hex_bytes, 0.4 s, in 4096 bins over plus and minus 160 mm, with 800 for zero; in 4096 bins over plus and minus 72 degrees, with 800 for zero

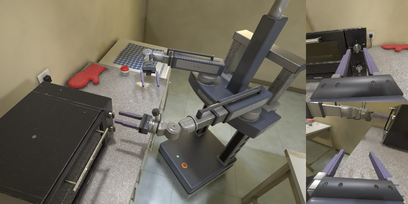R 61 690 861, 13 29 -95, -99 0 -13, 80. L -81 620 529, -97 0 24, 24 0 97, 39. Camera 1722, 7 69 72, 99 -11 0

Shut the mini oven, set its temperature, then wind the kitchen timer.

8008008008008008000008007F193780080080083C
